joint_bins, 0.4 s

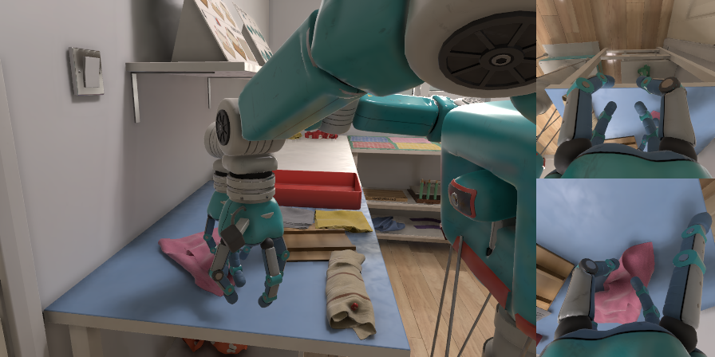R joints 106 14 -95 50 112 -78 50, 557 11 61, 0 1 -100, 100 8 0, 27, tips 0 -20 123, 92 0 112, 0 20 123, -95 0 110. L joints 118 58 -110 101 -65 67 98, 483 208 110, 0 0 -100, 74 67 0, 44, tips 0 29 123, 29 0 123, 0 -29 123, -28 0 123. Torso joints 297. Base. Camera 405 646 371, 12 -96 -24, -99 -13 0

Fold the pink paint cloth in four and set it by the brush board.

137 163 126 182 130 134 135 55 128 128 128 128 128 128 128 128 128 128 128 127 127 127 128 127 128 128 126 89 128 128 128 128 128 128 128 128 128 128 128 128 128 128 128 128
